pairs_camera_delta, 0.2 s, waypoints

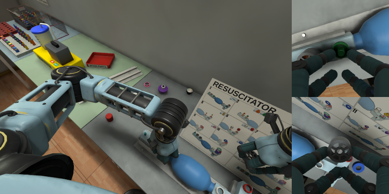R 298 184 390, -1 64 77, 99 13 -10, 29, tips 19 -23 130, 19 22 130, -19 5 130, -19 -5 131. L 54 187 489, 0 64 77, 56 64 -53, 16, tips 19 17 131, 19 -15 131, -19 -12 131, -19 10 131. Base. Camera 584, 0 -64 -77

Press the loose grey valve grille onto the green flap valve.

R: position x=+0 y=+0 z=+0 rotation rx=+0.0 ry=+0.1 rz=+0.0 grip=-16 thumb thumb_x=+0 thumb_y=+14 thumb_z=-4 index index_x=-1 index_y=-24 index_z=-10 middle middle_x=+0 middle_y=-21 middle_z=-13 ring ring_x=+0 ring_y=+22 ring_z=-13 | L: position x=+0 y=+0 z=+0 grip=+4 thumb thumb_x=+0 thumb_y=+1 thumb_z=+0 index index_x=+0 index_y=-3 index_z=+0 middle middle_x=+0 middle_y=-5 middle_z=+0 ring ring_x=+0 ring_y=+7 ring_z=+0 | base forward=+0 left=+0 turn_left=+0.0
